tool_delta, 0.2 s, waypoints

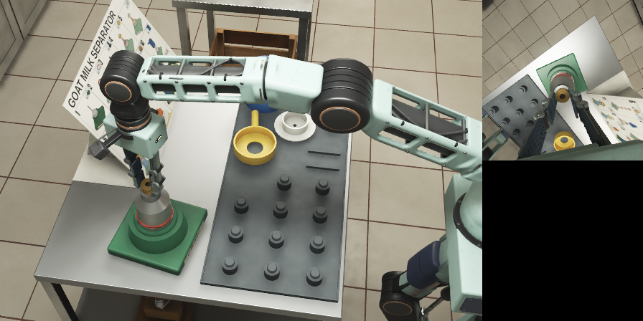R -201 964 733, 0 100 0, -88 0 47, 30. Base. Camera 2028, -1 78 63, 100 2 0

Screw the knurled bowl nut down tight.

R500499500500500551495 B500500500
